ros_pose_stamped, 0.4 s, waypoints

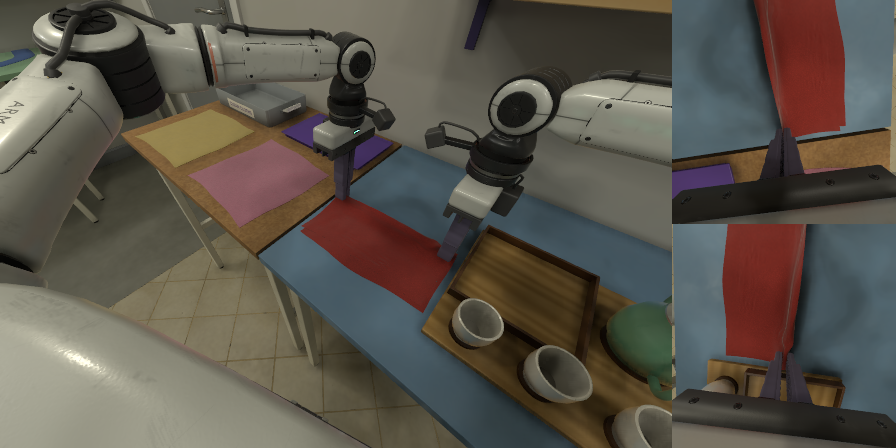R 479 -42 813, -4 1 -100, 96 -29 -4, 9. L 550 198 812, -4 1 -100, -96 29 4, 2. Base. Camera 143 32 1186, 62 27 -74, 41 -91 0
right_pose: {position: {x: 0.4790, y: -0.0416, z: 0.8133}, orientation: {x: -0.803, y: -0.596, z: 0.012, w: 0.014}}
right_gripper: {position: 0.0087}
left_pose: {position: {x: 0.5501, y: 0.1976, z: 0.8122}, orientation: {x: 0.594, y: -0.804, z: -0.016, w: 0.012}}
left_gripper: {position: 0.0020}
base: {forward: 0.0000, left: 0.0000, turn_left: 0.000}

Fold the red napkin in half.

right_pose: {position: {x: 0.5038, y: -0.0486, z: 0.8089}, orientation: {x: -0.803, y: -0.596, z: -0.002, w: 0.000}}
right_gripper: {position: 0.0041}
left_pose: {position: {x: 0.5747, y: 0.1896, z: 0.8073}, orientation: {x: 0.595, y: -0.804, z: 0.000, w: 0.000}}
left_gripper: {position: 0.0000}
